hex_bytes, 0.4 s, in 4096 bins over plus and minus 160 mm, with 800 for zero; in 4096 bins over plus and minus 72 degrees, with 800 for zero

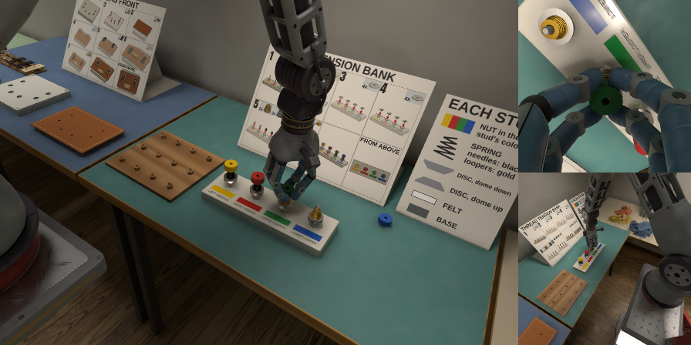R 89 487 569, -1 100 -1, -94 -1 -34, 4, tips 19 -8 148, 18 12 147, -18 10 148, -18 -10 147. Base. Camera 575, 4 62 79, 100 -6 0

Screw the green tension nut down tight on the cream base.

80180280A7FB7F9B73FFF80386A7C48007657B380075F7AE8008987B4800800800
